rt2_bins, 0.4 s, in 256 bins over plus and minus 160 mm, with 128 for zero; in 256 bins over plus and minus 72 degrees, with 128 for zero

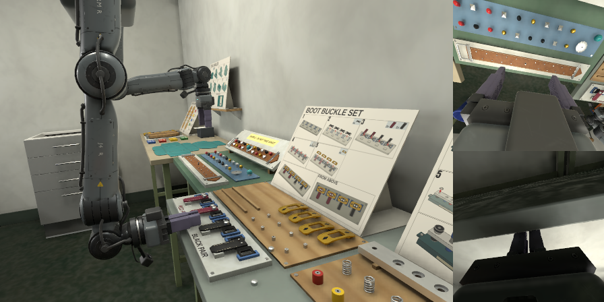R 155 -269 828, 100 -1 4, 1 100 0, 11. L 351 303 1003, 0 0 -100, 0 -100 0, 94. Base. Camera 28 -943 1130, 31 93 -20, 94 -33 -7

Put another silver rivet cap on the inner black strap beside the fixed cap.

0 128 128 128 128 128 128 196 128 128 128 128 128 128 0 128 128 128
